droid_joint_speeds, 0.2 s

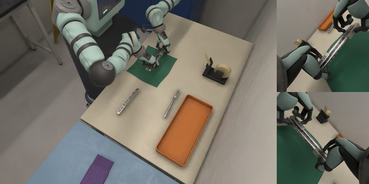R joints 78 46 -97 134 53 -94 139, 357 -62 60, -2 8 -100, 99 16 0, 16, tips 14 20 91, 14 59 92, 5 38 53. L joints 52 46 -72 134 53 -102 116, 361 65 60, -2 -9 -100, -98 21 0, 16, tips 14 -19 91, 14 -57 93, 5 -38 53. Torso joints 270. Base. Camera 659 -655 883, -28 44 -85, 85 53 -1

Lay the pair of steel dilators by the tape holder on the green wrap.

[-0.26, -0.09, -0.10, -0.18, -0.36, 0.07, -0.01, 1.00, 0.000, 0.000, 0.000, 0.000, 0.000, 0.000, 0.000, 0.000, 0.000, -0.19, -0.07, -0.13, -0.22, -0.40, 0.28, -0.15, 0.99, 0.000, 0.000, 0.000, 0.000, 0.000, 0.000, 0.000, 0.000, 0.000, 0.000, 0.000, 0.000, 0.00]
